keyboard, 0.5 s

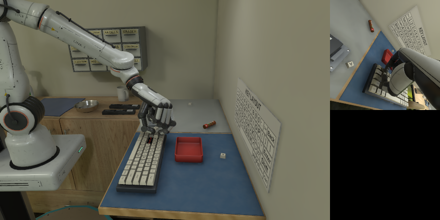R -45 375 687, -7 94 -33, 97 -1 -23, 0, tips 25 51 154, 26 80 157, 9 64 90, -15 60 80, -31 59 72. Base. Camera 412, -1 37 93, 100 4 0

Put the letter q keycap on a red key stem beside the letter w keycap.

> z7 thumb 0 -9 1 index -1 11 1 middle 0 -1 7 ring 0 -1 2 little 0 -3 4
